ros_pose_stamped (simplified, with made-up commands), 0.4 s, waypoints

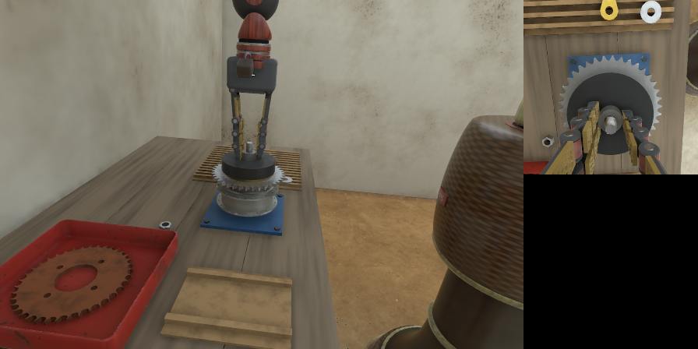R 645 174 153, -1 0 -100, -98 -19 1, 28. Camera 465 744 356, 23 -89 -40, -96 -28 6
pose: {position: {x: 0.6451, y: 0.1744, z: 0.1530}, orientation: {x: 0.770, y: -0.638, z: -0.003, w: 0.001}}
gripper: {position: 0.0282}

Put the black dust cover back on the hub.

pose: {position: {x: 0.6453, y: 0.1742, z: 0.1457}, orientation: {x: 0.770, y: -0.638, z: -0.004, w: 0.002}}
gripper: {position: 0.0444}
